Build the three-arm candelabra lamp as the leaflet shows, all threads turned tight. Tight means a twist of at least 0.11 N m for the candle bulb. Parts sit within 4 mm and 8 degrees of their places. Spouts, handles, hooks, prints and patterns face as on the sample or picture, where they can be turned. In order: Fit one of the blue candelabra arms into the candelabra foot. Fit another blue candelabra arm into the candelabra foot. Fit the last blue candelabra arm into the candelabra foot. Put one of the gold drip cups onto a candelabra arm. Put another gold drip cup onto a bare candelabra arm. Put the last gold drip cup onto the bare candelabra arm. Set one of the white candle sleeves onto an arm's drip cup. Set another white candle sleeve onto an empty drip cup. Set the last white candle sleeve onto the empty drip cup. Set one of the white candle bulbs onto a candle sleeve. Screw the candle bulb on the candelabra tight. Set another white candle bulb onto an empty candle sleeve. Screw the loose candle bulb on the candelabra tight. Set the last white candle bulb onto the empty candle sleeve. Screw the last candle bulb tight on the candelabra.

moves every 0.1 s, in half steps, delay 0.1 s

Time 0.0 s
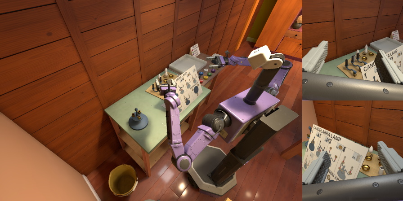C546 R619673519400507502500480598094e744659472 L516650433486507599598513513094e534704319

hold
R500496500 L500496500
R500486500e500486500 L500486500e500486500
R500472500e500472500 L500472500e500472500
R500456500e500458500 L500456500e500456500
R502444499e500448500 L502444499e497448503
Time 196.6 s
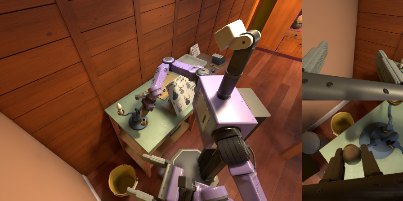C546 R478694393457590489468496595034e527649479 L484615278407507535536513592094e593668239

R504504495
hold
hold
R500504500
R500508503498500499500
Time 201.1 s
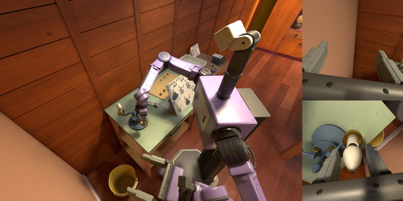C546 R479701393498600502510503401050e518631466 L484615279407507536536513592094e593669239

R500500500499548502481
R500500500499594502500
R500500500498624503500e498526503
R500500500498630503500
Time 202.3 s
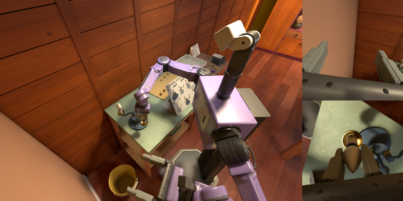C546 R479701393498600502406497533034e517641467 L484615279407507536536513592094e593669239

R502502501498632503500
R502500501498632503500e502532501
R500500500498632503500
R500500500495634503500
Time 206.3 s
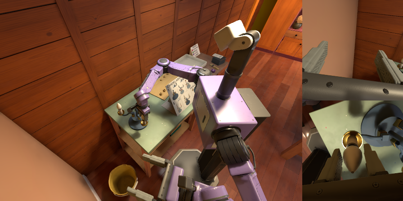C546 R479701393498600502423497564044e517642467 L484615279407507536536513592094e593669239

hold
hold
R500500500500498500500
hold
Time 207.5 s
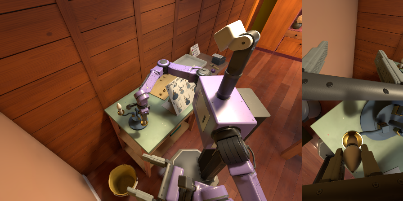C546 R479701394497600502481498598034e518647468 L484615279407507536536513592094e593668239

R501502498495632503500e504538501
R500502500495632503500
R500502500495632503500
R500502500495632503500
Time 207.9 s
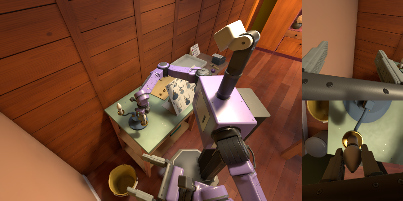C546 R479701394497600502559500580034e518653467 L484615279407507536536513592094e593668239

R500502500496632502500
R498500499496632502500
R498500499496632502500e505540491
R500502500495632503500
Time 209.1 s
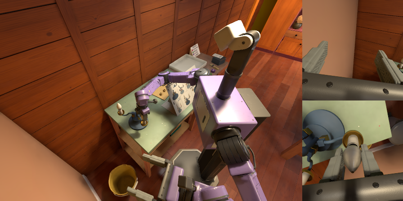C546 R479701393497600502553504415034e520667464 L484615279407507536536513592094e593668239

R500500500501454498510
R500500500501408498500
R499500502504376498500
R500500500504368498500
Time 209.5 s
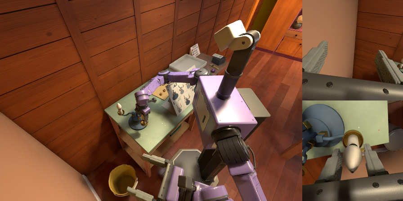C546 R479702393497600502579504439044e519664465 L484615279407507536536513592094e593668239

R500500500504368498500
R500500500502368497500
R500500500502368497500
R500498500502368497500e496470505
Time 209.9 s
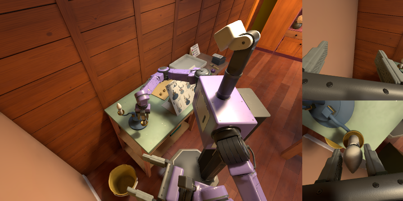C546 R479702393497600502598503517044e519657467 L484615279407507536536513592094e593668239

R500498500502368497500
R500500500504368498500
R502500501504368498500
R502500501504368498500
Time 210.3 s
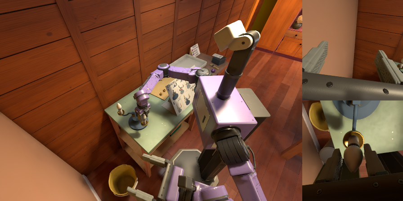C546 R479702393497600502554500584044e518651468 L484615279407507535536513592094e593668239

R500498500502370497500e499476502
R500500500502370497500
R500500500502368497500
R500500500504368498500
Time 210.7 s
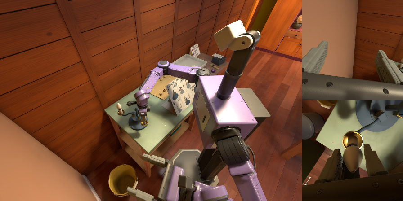C546 R479702393498600502475498597044e518646468 L484615279407507536536513592094e593668239

R500500500504368498500
R500500500504376498500
R502500501501414498500
R502498501501458498500
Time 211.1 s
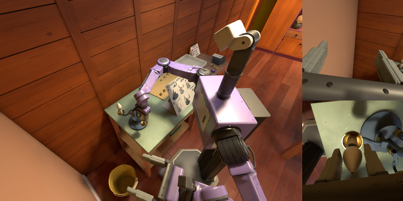C546 R479702393498600502413497549044e517641467 L484615278407507536536513592094e593668239

hold
hold
hold
R500500500499546502487e500518503
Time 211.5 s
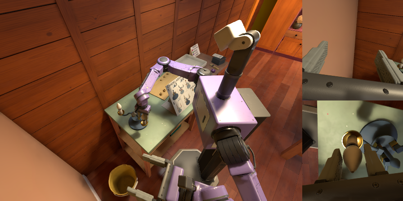C546 R479701394498600502408497540044e517640467 L484615279407507536536513592094e593668239

R500500500496592502500
R500502500496624502500
R500502500496630502500
R500502500496632502496
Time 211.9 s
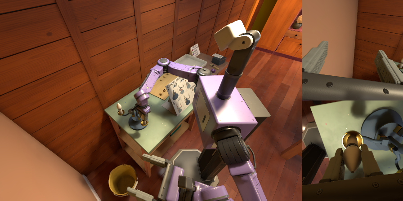C546 R479701394498600502443497582034e518645468 L484615279407507536536513592094e593668239

R500502500496632502500
R500502500496632502500e503538500
R500502500496632502500
R500502500495632503500
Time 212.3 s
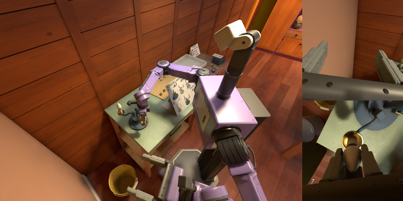C546 R479702394498600502522498598034e518651468 L484615278407507536536513592094e593668239

R500502500495632503500
R500502500495632503500
R498502499496632502500
R498502499496632502500
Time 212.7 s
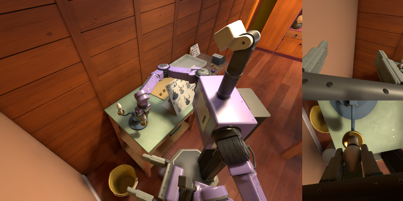C546 R479702394497600502587502550034e519656467 L484615279407507536536513592094e593668239

R500502500498630503500
R500502500498618503500e503536490
R500500500498600503500
R500500500496574502500
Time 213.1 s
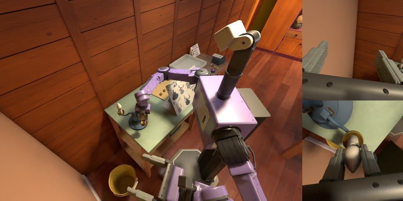C546 R479702393497600502597504474034e519662465 L484615278407507536536513592094e593668239

R500500500497550500500
R500500500500526500500
R500500500500512500500
hold
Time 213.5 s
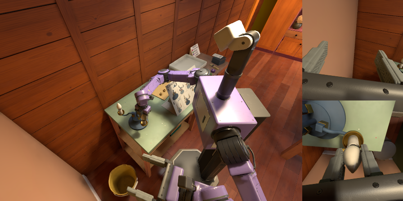C546 R479702393497600502585504448034e519664465 L484615279407507536536513592094e593668239

hold
hold
R500502500500500500514
hold
hold
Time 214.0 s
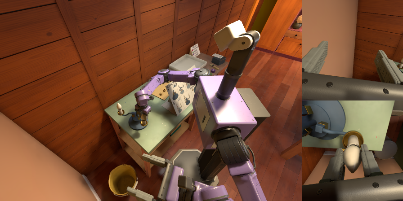C546 R479702393497600502585504447048e519664465 L484615279407507536536513592094e593668239

hold
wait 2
R502490501
R502478501
R500458500
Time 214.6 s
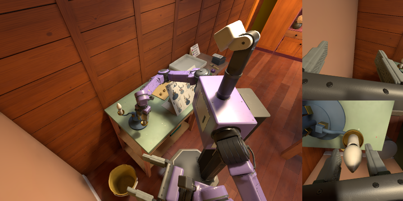C546 R479701394497600502585504447048e519663465 L484615279407507536536513592094e593668239

R502442501
R509430502
R518426506
R537436514
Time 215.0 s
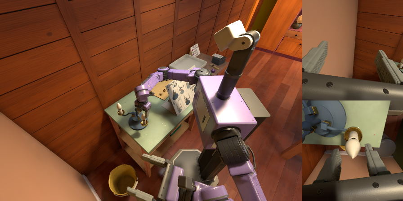C546 R480689394497600502585504447048e518657466 L484615278407507536536513592094e593668239

R555450521
R565466524
R565478524
R552488518
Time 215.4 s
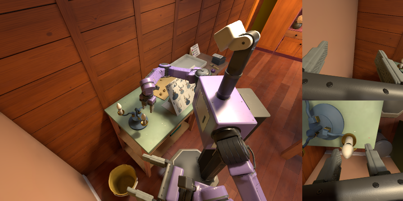C546 R491681398496600502585504447048e521653471 L484615279407507536536513592094e593668239

R536494513
R518498506
hold
hold
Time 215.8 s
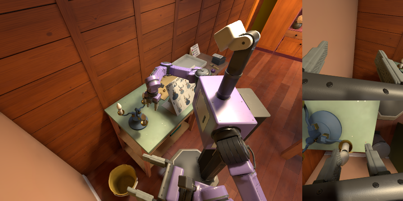C546 R496681399497600502585504447048e523653474 L484615278407507536536513592094e593668239

hold
hold
hold
hold
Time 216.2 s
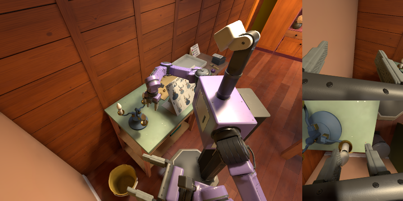C546 R496681399497600502585504447048e522653474 L484615279407507536536513592094e593668239

hold
hold
hold
hold
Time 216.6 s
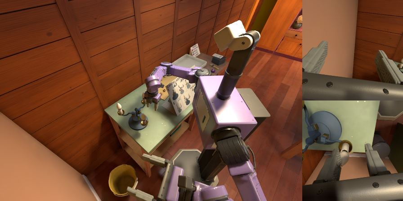C546 R496681399497600502585504447048e522653474 L484615279407507536536513592094e593668239

done
